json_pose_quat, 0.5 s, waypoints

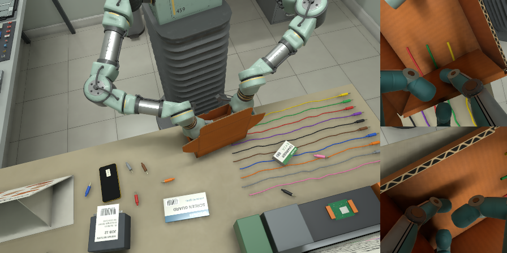R 483 -128 14, 2 30 -95, 81 56 19, 12, tips 0 4 144, 16 10 109, -16 9 108. L 486 18 57, 0 -17 -98, -100 0 0, 11, tips 0 3 148, 17 -10 108, -16 -9 109. Base. Camera 926 -297 944, -47 13 -87, 38 92 -7
{"right": {"position": [0.483, -0.128, 0.014], "rotation": [0.060, -0.447, -0.882, -0.138], "gripper": 0.012, "thumb": [0.000, 0.004, 0.144], "index": [0.016, 0.010, 0.109], "middle": [-0.016, 0.009, 0.108]}, "left": {"position": [0.486, 0.018, 0.057], "rotation": [0.061, 0.705, -0.704, 0.062], "gripper": 0.011, "thumb": [0.000, 0.003, 0.148], "index": [0.017, -0.010, 0.108], "middle": [-0.016, -0.009, 0.109]}, "base": [0.000, 0.000, 0.000]}

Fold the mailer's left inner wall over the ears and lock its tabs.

{"right": {"position": [0.480, -0.136, -0.002], "rotation": [0.063, -0.454, -0.880, -0.125], "gripper": 0.029, "thumb": [0.000, -0.030, 0.156], "index": [0.016, 0.010, 0.108], "middle": [-0.017, 0.009, 0.108]}, "left": {"position": [0.487, 0.024, 0.035], "rotation": [0.034, 0.704, -0.709, 0.035], "thumb": [0.000, 0.001, 0.147], "index": [0.016, -0.010, 0.108], "middle": [-0.017, -0.009, 0.108]}, "base": [0.000, 0.000, -0.001]}
